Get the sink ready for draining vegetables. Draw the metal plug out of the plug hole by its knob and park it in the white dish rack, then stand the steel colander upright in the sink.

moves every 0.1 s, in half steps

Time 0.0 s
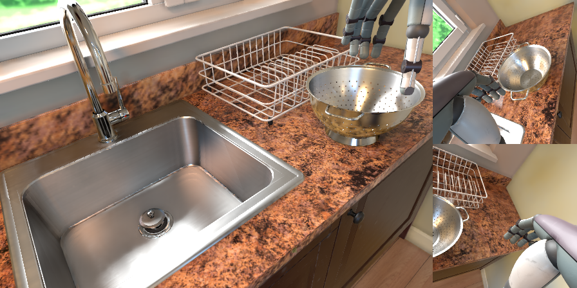C536 R639530389500600500511500599114t515476637i521609641m504609641r487610636l472611618e695516301 L558543350500600500489500401114t515524637i521391641m504391641r487390636l472389618e576527246

R502498499 L502498499t500499500i500501500m500501500r500501500l500501500
L494506502500496500500t500489502i500512500m500512500r500512500l501510503
L480518506503490501500t500488502l501511502
R503500498 L457538514504482502500t500484501i500511500m500512500r500512500l500515501
L432558524506474501500t500486500i500512500m500512500r500512500l500512500
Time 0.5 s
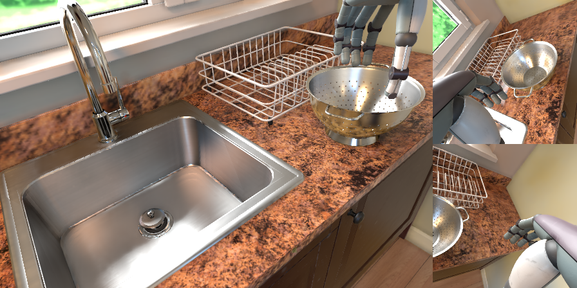C536 R639530389500600500511500599114t515476637i521609641m504609641r487610636l472611618e695516301 L556545351500600501493501400093t515511640i521403641m504403641r488402636l473402621e577527245

L412574530506472501500t500488500i500512500m500512500r500512500l500512500
L399584536506472501500t500488500i500512500m500512500r500512500l500512500
L394590536504476502500t500489500i500512500m500512500r500512500l500512500
L393592537505478504500t500490500i500512500m500512500r500512500l500512500
L393594537504482502500t500493500i500512500m500512500r500511500l500505500
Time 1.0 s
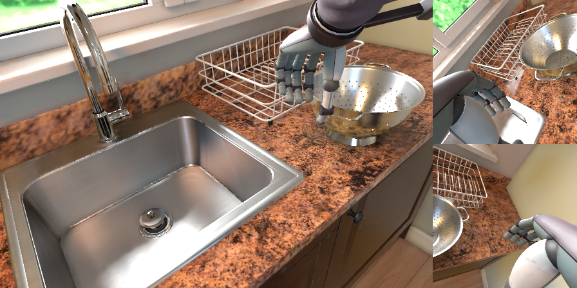C536 R639530389500600500511500599114t515476637i521609641m504609641r487610636l472611618e695516301 L537561358499600503511503401054t515492639i521423641m504423641r488422636l473423621e578525250

L392594536504484502500t500495500i500505500m500505500r500505500l500505500
L391594538504486502500t500504500i500501500m500500499r500504500l500502500
L391594538504486502500t500498500i500505499m500502499
L391592538504488502500t499500500i500502500m500502500
L391592538504488502500t500498500
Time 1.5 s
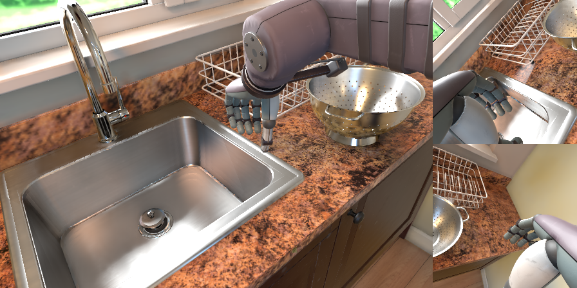C536 R639530389500600500511500599114t515476637i521609641m504609641r487610636l472611618e695516300 L515580366499600505521506402042t515488640i521432640m504430640r488430636l473427621e572522262

L391592538502488503500i500499500
L391594538502488503500t501489498i500506498m500503499
L396590538502488503500t500498500i500501500m499500500
L402582533502490503500i500498500m500500501
L410574531502490503500i500496501m500499501
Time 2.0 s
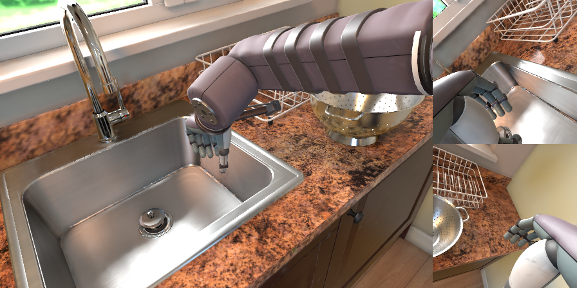C536 R639530389500600500511500599114t515476637i521609641m504609641r487610636l472611618e695516300 L492600374498600506529506404039t515485639i521431640m504431641r488430636l473427621e565521284

L410570531502490503500e500520685
L406570536503490505500e490542684
L398578538505490504500e465564662
L395588541505490504500e442582634
L394596539506488501500
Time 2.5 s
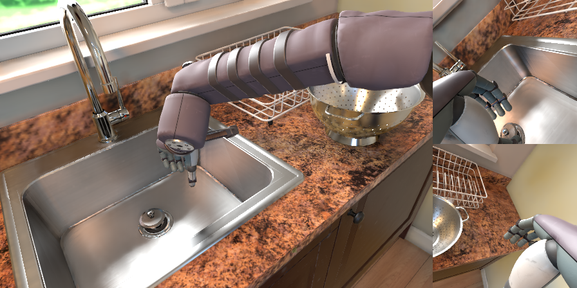C536 R639530389500600500511500599114t515476637i521609641m504609641r487610636l472611618e695516300 L473615381495600507535508407040t515486640i521430640m504431641r488430636l473427621e561529317

L394598536506486501500
L394598536506484501500
L396598535506482501500
L399598536506478501500
L402600533507474503500
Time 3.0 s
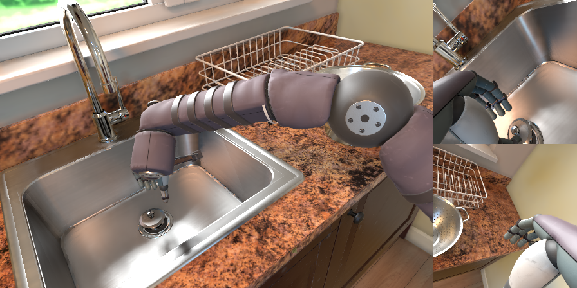C536 R639530389500600500511500599114t515476637i521609641m504609641r487610636l472611618e695516300 L452635388494599509545510411040t515486640i521430640m504431641r488430636l473427621e546550333

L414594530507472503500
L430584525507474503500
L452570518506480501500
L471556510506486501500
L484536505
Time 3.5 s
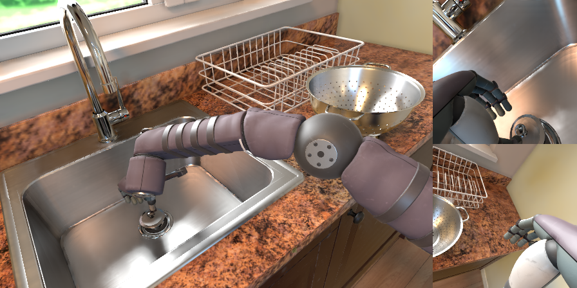C536 R639530389500600500511500599114t515476637i521609641m504609641r487610636l472611618e695516300 L440651392492599511557513419040t515486640i521430640m504431641r488430636l473427621e538568338

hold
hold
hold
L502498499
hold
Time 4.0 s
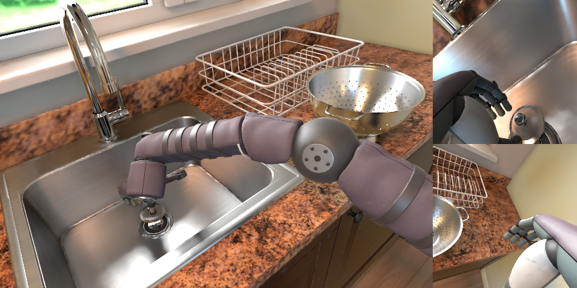C536 R639530389500600500511500599114t515476637i521609641m504609641r487610636l472611618e695516300 L439652392492599511558514420040t515486640i521430640m504431641r488430636l473427621e537569338

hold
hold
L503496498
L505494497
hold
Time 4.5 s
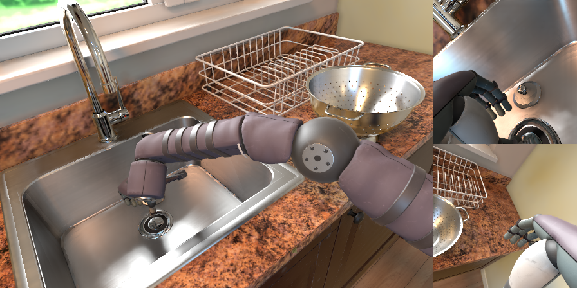C536 R639530389500600500511500599114t515476637i521609641m504609641r487610636l472611618e695516300 L439652392492599511558514420040t515486640i521430640m504431641r488430636l473427621e537569338

hold
hold
hold
L502496506501496502500t500497500i500501500m500501500r500502500l500502500
L501494516502488503500t500493499i500503499m500502499
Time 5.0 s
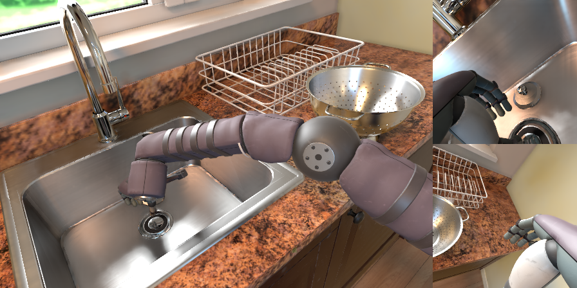C536 R639530389500600500511500599114t515476637i521609641m504609641r487610636l472611618e695516300 L439652393491599512559514420038t515484640i521431640m504431641r488431636l473428621e537569338

L502494532506478506500t500497500i500501500l500502500
L501494545508470509500t500501500i500501500m500501500
L501496557509464511500
L501496564509462511500
L501498564509466511500
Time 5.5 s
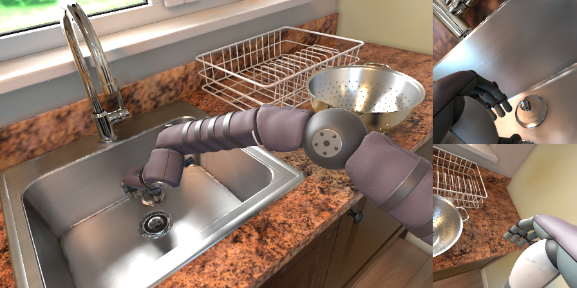C536 R639530389500600500511500599114t515476637i521609641m504609641r487610636l472611618e695516300 L439652402484598514573521435036t515483639i521432640m504432641r488432636l473429621e543570346

L499500560508472509500
L499504553506482508500
L501508545503488505500
L503506529
hold
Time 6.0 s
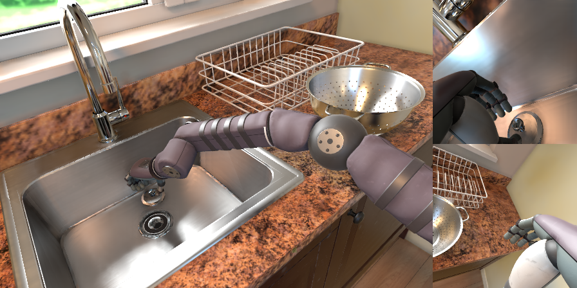C536 R639530389500600500511500599114t515476637i521609641m504609641r487610636l472611618e695516300 L438653411479597515579526444036t515484639i521432640m504432641r488432636l473429621e549579354

hold
hold
hold
L498510501
L497522502i500499500r500502500l500502500
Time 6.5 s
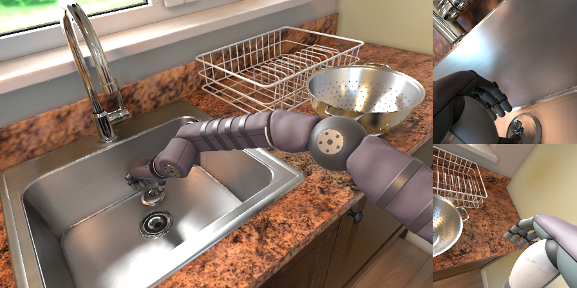C536 R639530389500600500511500599114t515476637i521609641m504609641r487610636l472611618e695516300 L438654413479597515579526445036t515484639i521432640m504432641r488432636l473429621e549580355

L495530503t500496500i500501500m500501500
L497528502t500498500i500502500m500502500
L499520503t500496500
L502510499t500501500
Lt500501500
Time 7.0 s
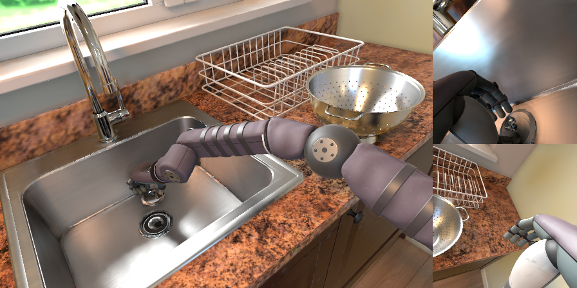C536 R639530389500600500511500599114t515476637i521609641m504609641r487610636l472611618e695516300 L437659413479597515579526445032t515481639i521434640m504434640r488434636l473431621e547584355

Lt500496500i500504500m500505500r500505500l500505500
hold
Li500504500m500505500r500505500l500505500
Lt500496500i500504500m500505500r500505500l500505500
L501498497t500496500i500504500m500505500r500505500l500505500
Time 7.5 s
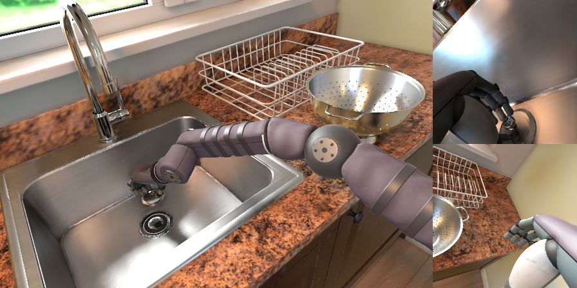C536 R639530389500600500511500599114t515476637i521609641m504609641r487610636l472611618e695516300 L437659413479597515579526445021t515476640i521440640m504442641r488441636l473438621e547584355

Lt500496500i500504500m500505500r500505500l500505500
Lt500501500i500504500m500501500r500505500l500505500
Lt500496499i500501499m500501499
Lt501491497i500503498m500502498
Lt501486497i499505498m500504498
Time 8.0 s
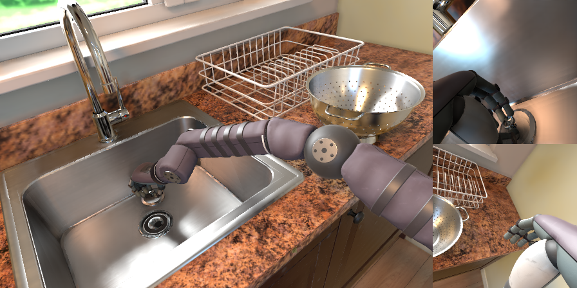C536 R639530389500600500511500599114t515476637i521609641m504609641r487610636l472611618e695516300 L437659413479597515579526445017t515474639i521441640m504443640r488447636l473444621e547584355

Lt501488497
Li499506498
Li500507498m500505499l500501500
hold
Lt500489498m501505498
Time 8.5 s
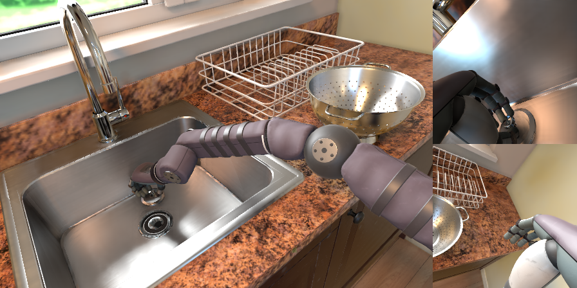C536 R639530389500600500511500599114t515476637i521609641m504609641r487610636l472611618e695516300 L437659413479597515579526445016t516473639i521441640m503443641r488447636l473445621e547584355

hold
hold
R503494498 L502492499
R503480498e497482502 L502480499e499490503
R502462496e497464502 L502460499e501472502
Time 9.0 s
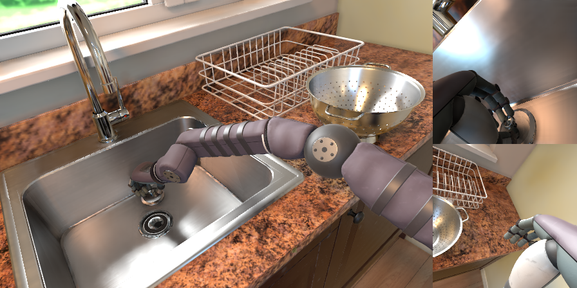C536 R639529389500600500511500599114t515476637i521609641m504609641r487610636l472611618e695516300 L437658413479597515579526445016t516474639i521442640m504443641r488447636l473445621e547584355

R502444496e495450503 L503440498e501454502
R502434496e492446506 L503430498e501444502
R502434496e492446506 L502430496e500444500
R501440497e495446503 L501438497e497446499
R501454497e503444501 L502452496e497454499
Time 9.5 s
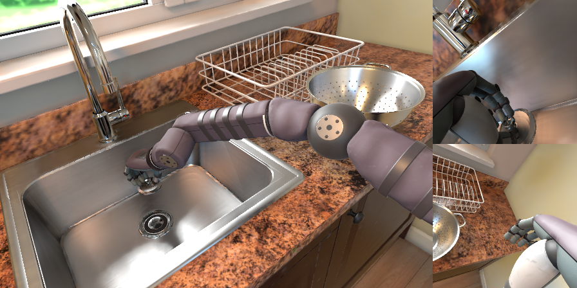C536 R639517389500600500511500599114t515476637i521609641m504609641r487610636l472611618e694506301 L437646413479597515579526445016t516474639i521442640m504443641r488447636l473445621e548573355

Re504458499
R503486498
hold
hold
hold
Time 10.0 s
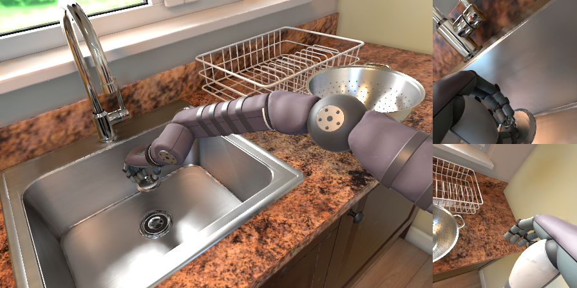C536 R639515389500600500511500599114t515476637i521609641m504609641r487610636l472611618e695501300 L437644413479597515579526445016t516474639i521442640m504443641r488447636l473445621e548569355

L507480500500502500500
L513464501500504500500
L525434505500508500500
L536406507500510500500
L547382510500512500500
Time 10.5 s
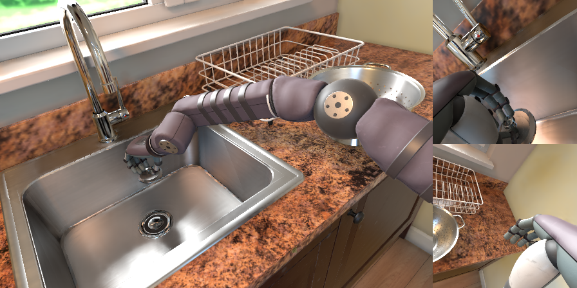C536 R639515389500600500511500599114t515476637i521609641m504609641r487610636l472611618e695501300 L440636414479597515577526442016t516474639i521442640m504443641r488447636l473445621e550562355

L553366511500512500500
L554360510500514500500e543412486
L555356511500514500500e544416483
L555356511500514500500e541424482
L557356513500516500500e540430481
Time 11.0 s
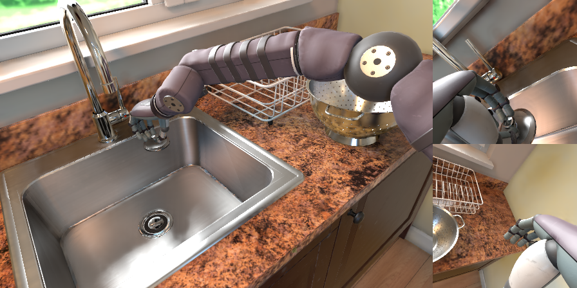C536 R639515389500600500511500599114t515476637i521609641m504609641r487610636l472611618e695501300 L451607417480596518571526435016t516474639i521442640m504443641r488447636l473445621e558544352

L560358515499516498500
L564362520500516500500
L572366529500516500500
L579374539500518500500
L589386551502518499500
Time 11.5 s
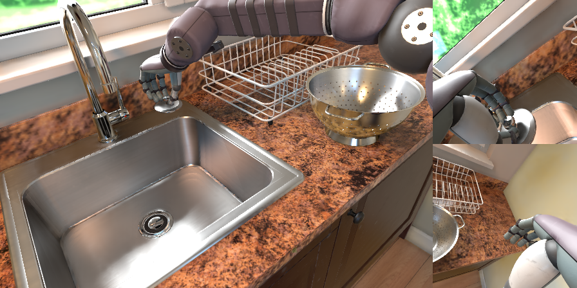C536 R639515389500600500511500599114t515476637i521609641m504609641r487610636l472611618e695501300 L464582423482596520563526427016t516474639i521442640m504443641r488447636l473445621e566532348

L595400560502518499500
L602418571503518501500
L607432578501518502500
L612452587501518502500
L614466593501518502500
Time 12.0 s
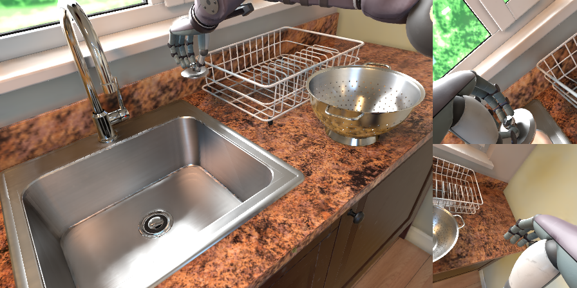C536 R639515389500600500511500599114t515476637i521609641m504609641r487610636l472611618e695501300 L484568439485596522554527420016t516474639i521442640m504443641r488447636l473445621e575528349

L614480597503518501500e543518532
L613488598503518501500e540528536
L614494600503518501500
L611498599504516502500
L603510595504514502500
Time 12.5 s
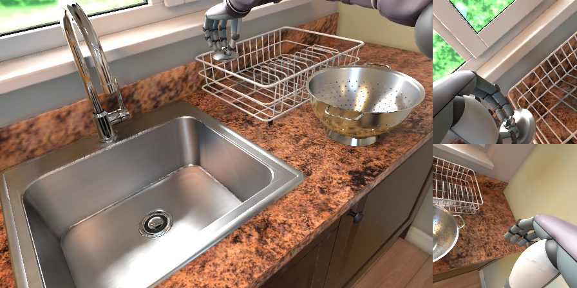C536 R639515389500600500511500599114t515476637i521609641m504609641r487610636l472611618e695501300 L503566457486596525545529415016t516474639i521442640m504443641r488447636l473445621e582533355

L589526588503512501500
L565548577503510501500
L542568563503508501500
L519582547
L504590536
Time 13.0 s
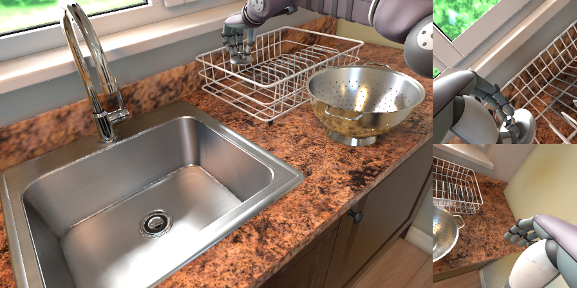C536 R639515389500600500511500599114t515476637i521609641m504609641r487610636l472611618e695501300 L515578473487595527539530413016t516474639i521442640m504443641r488447636l473445621e585542362

L494592528500502500500
L490594525
L492590520
L494586516499500498500
L498572511
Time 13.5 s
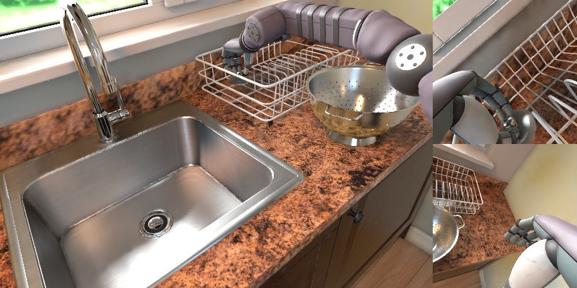C536 R639515389500600500511500599114t515476637i521609641m504609641r487610636l472611618e695501300 L513596478488596527539529413016t516474639i521442640m504443641r488447636l473445621e582551366

L500560507
L501548502
L502538499
L503524498
L502512496498500501500t499489497i499507497
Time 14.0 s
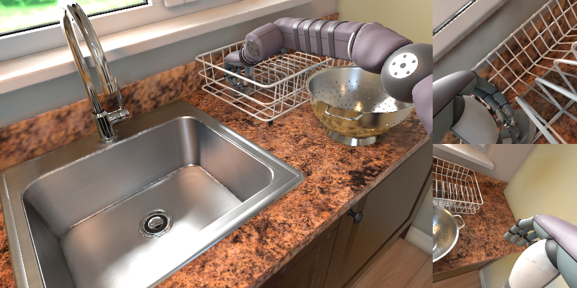C536 R639515389500600500511500599114t515476637i521609641m504609641r487610636l472611618e695501300 L513605479488596527539529412016t516474639i521442640m504443641r488447636l473445621e581555367

hold
hold
L501498497500500500500
hold
hold
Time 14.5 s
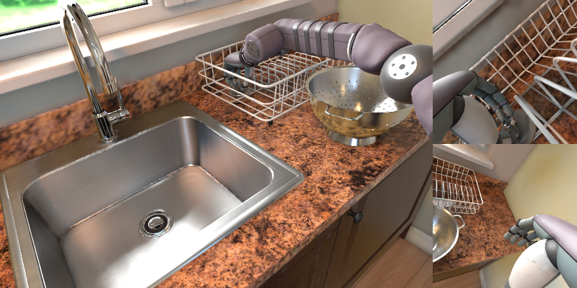C536 R639515389500600500511500599114t515476637i521609641m504609641r487610636l472611618e695501300 L513605479488596526539528412016t515474639i521442640m504443641r488447636l473445621e581556368

Lt499492498i499505498m500504498
Lt500497500i500502500m500501500
Lt500501500i500499500m500499500r500499500l500499500
Lt500503500i500497500m500497500r500496500l500496500
Lt500505500i500495500m500495500r500494500l500494500
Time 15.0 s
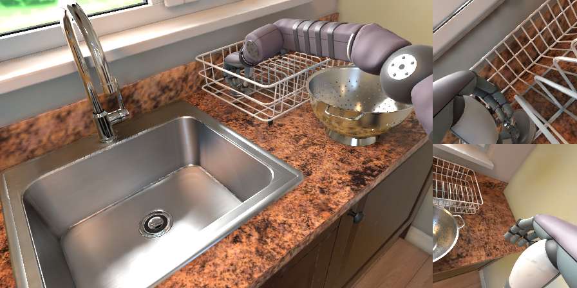C536 R639515389500600500511500599114t515476637i521609641m504609641r487610636l472611618e695501300 L513605479488596526539528412020t515475639i521439640m504441641r488445636l473443621e581556368

Lt500508500i500493500m500492500r500490500l500489500
Lt499509500i500496500r500490500
Lt499509501i500499500m500497500l500493500
Lt499508501r500497500
hold
